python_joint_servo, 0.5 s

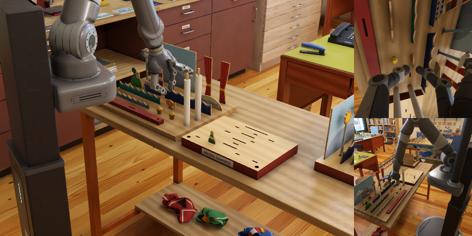R joints -39 37 -11 125 33 3 -19, 510 233 123, 29 8 -96, 92 27 30, 14, tips 0 -20 175, 30 124 157, 0 17 178, -30 124 157. Torso joints 873. Base. Camera -412 -1423 917, 45 77 -44, 86 -50 0
arm.servo_j([-0.685, 0.646, -0.185, 2.176, 0.583, 0.054, -0.336])
arm.gripper.move(0.014)
arm.move_thumb(0.000, -0.020, 0.175)
arm.move_index(0.030, 0.124, 0.157)
arm.move_middle(0.000, 0.017, 0.178)
arm.move_ring(-0.030, 0.124, 0.157)
torso.move(0.873)
base.move(0.000, 0.000, 0.000)

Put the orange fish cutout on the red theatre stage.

arm.servo_j([-0.654, 0.741, -0.137, 2.100, 0.599, 0.013, -0.323])
arm.move_ring(-0.030, 0.125, 0.157)
